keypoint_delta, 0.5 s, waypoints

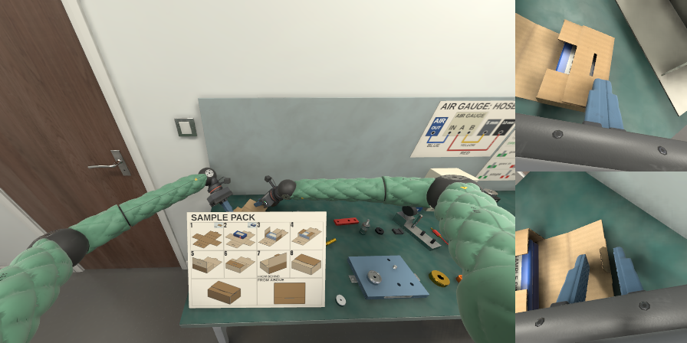R 6 617 660, -60 71 37, 56 4 83, 32. L -120 594 560, 57 63 -53, -56 -18 -81, 0. Base. Camera 649, 0 54 84, 100 0 0

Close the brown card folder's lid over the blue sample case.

R525511496483487478482505476 L501502499500502500500502500 B500500500
